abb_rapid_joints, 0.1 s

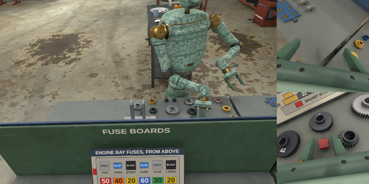R joints 25 0 -43 66 -14 -89 -65, 533 -149 30, 65 -49 -58, -61 -79 -2, 42. L joints 28 47 -68 121 14 -96 -62, 437 231 127, 79 18 -58, 24 -97 2, 110. Torso joints 455. Base. Camera 1289 -891 1018, -75 28 -60, 39 92 -5
T_ROB_R: MoveAbsJ [24.6,-0.4,-43.0,66.1,-14.4,-88.8,-64.8], vmax, fine, tool0;
T_ROB_R: g_MoveTo 41.5;
T_ROB_L: MoveAbsJ [27.6,46.6,-68.0,121.4,14.1,-96.3,-62.1], vmax, fine, tool0;
T_ROB_L: g_MoveTo 110.0;
Set_torso [454.8];
Set_base [0.0,0.0,0.0];

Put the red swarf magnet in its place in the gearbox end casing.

T_ROB_R: MoveAbsJ [24.8,-0.4,-43.5,64.3,-15.0,-87.4,-63.9], vmax, fine, tool0;
